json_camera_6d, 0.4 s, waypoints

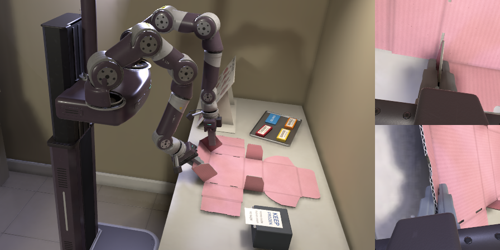R 50 158 1504, 64 48 60, 76 -51 -40, 7. L 108 73 1626, 10 90 44, -17 45 -88, 7. Base. Camera 1667, 8 -88 -46
{"right": {"position": [0.050, 0.158, 1.504], "rotation": [-0.115, -0.716, 0.689, 0.763, -0.508, -0.400], "gripper": 0.007}, "left": {"position": [0.108, 0.073, 1.626], "rotation": [0.981, -0.011, -0.193, -0.168, 0.445, -0.879], "gripper": 0.007}, "base": [0.000, 0.000, 0.000]}

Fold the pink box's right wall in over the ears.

{"right": {"position": [0.050, 0.158, 1.504], "rotation": [-0.106, -0.716, 0.689, 0.760, -0.506, -0.409], "gripper": 0.000}, "left": {"position": [0.108, 0.075, 1.628], "rotation": [0.981, -0.010, -0.192, -0.168, 0.446, -0.879], "gripper": 0.036}, "base": [0.000, 0.000, 0.000]}
